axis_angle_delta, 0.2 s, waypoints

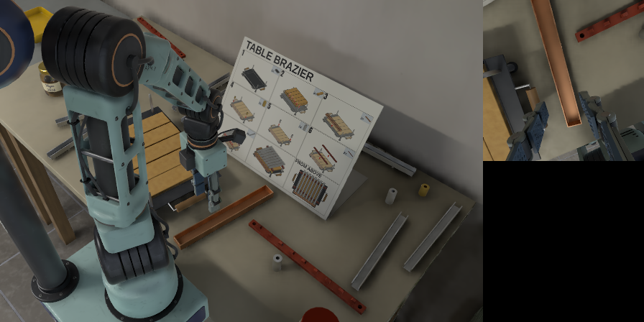R 287 97 127, 0 0 -100, -19 -98 0, 51. Base. Camera -159 -428 963, 51 47 -72, 68 -73 1

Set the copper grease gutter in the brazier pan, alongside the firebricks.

position: 4.9 -0.9 -6.0; rotation: 0.40 -0.27 0.88 0.5
base: 0.0 0.0 0.0
